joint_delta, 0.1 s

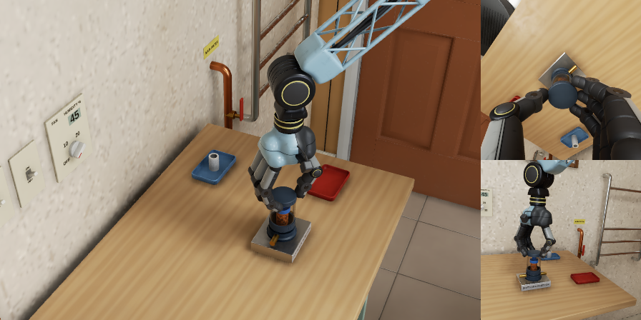R joints 12 36 18 97 -14 49 -8, 752 13 145, 0 0 -100, 94 34 0, 50, tips 0 -34 175, 30 27 177, 0 40 179, -30 29 177. Torso joints 533. Camera 797 1126 1083, 4 -79 -61, -100 -5 0

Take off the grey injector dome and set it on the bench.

R546512562498453508282485t500510497i500501500m500486497r500499500
